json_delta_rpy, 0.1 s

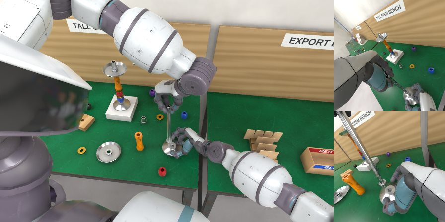R 605 -21 21, -28 72 -64, 93 36 -1, 38, tips 23 18 142, 22 99 144, 9 54 93. L 603 0 258, 1 0 -100, -24 -97 0, 1, tips 22 -45 152, 34 -69 154, 9 -65 154. Base. Camera 55 -215 865, 64 26 -73, 39 -92 1

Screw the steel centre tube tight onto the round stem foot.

{"right": {"grip": 0.19}, "left": {"position": {"x": 1.0, "y": -6.4, "z": -1.2}, "grip": 0.00, "thumb": {"thumb_x": -1.1, "thumb_y": -0.1, "thumb_z": 0.0}, "index": {"index_x": -0.4, "index_y": 1.0, "index_z": -0.4}}}
